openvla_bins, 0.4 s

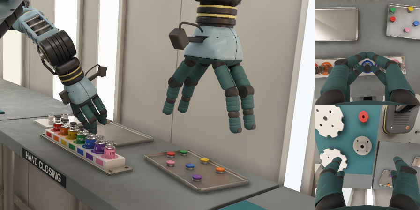R 77 13 609, -7 98 18, -70 -18 69, 112, tips 19 -66 131, 19 66 131, -19 66 131, -19 -66 131. L -160 48 1019, 34 82 46, 61 18 -77, 0, tips 19 6 131, 19 -8 130, -19 -15 131, -19 15 131. Base. Camera 332, 7 -98 -18

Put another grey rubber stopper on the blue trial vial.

128 128 128 128 128 128 255 128 128 128 128 128 128 128 128 128 128 128 128 128 129 128 128 128 128 49 128 137 129 128 119 130 128 122 129 128 134 129 128 128 128
